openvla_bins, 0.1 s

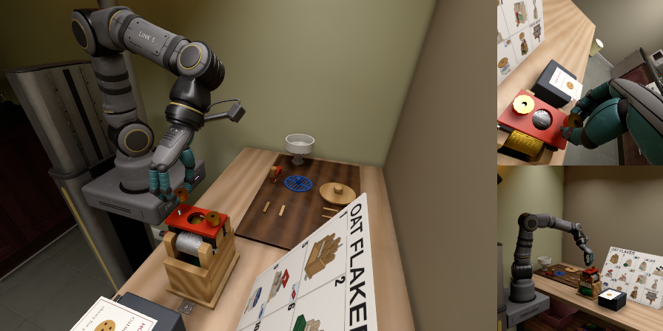R -120 48 404, 5 86 50, -57 44 -69, 18, tips 13 22 104, 18 52 105, 4 53 105. Base. Camera 453, -2 -86 -51

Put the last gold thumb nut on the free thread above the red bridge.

128 131 129 128 129 128 10 128 128 128 128 128 128 128 128 128 128 128 128
